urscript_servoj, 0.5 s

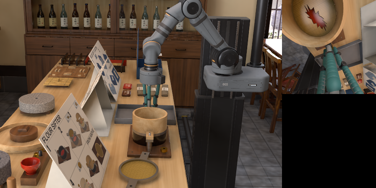R joints 18 59 32 114 -10 40 -107, 286 -384 104, 0 0 -100, 34 -94 0, 27. Torso joints 768. Base. Camera 1996 -397 772, -95 -2 -32, -2 100 2
servoj([0.3226, 1.0234, 0.5547, 1.9829, -0.1760, 0.6996, -1.8751])
rq_move(201)
set_torso([0.768])
set_base([0.000, 0.000, 0.0000])

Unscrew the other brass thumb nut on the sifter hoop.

servoj([0.4584, 0.8514, 0.5175, 2.0612, -0.1644, 0.6556, -2.8816])
rq_move(216)
set_base([0.000, 0.000, -0.0001])
